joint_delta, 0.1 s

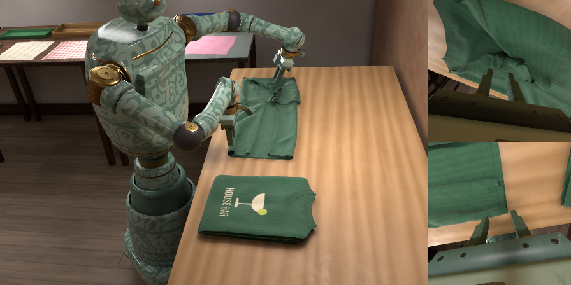R joints 74 6 -88 104 105 -116 117, 351 45 73, -1 1 -100, 30 -95 -1, 46. L joints 52 78 -58 78 131 -121 -109, 345 557 76, -37 -11 -92, 51 -85 -10, 29. Torso joints 317. Base. Camera 990 -1181 993, -42 72 -56, 89 44 -10

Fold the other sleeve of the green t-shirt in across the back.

L497511515515476534465500 B500500500
